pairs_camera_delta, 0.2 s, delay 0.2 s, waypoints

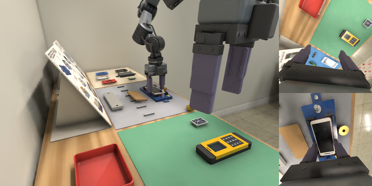R 81 -20 838, 5 93 35, 92 -17 34, 54. L 118 -1 256, -1 94 35, 72 -24 65, 94. Base. Camera 311, -5 -93 -35

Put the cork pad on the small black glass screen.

R: position x=+0 y=-3 z=-1 rotation rx=+0.1 ry=+0.0 rz=+0.1 grip=+13 | L: position x=+0 y=-1 z=+0 | base forward=+0 left=+0 turn_left=+0.0
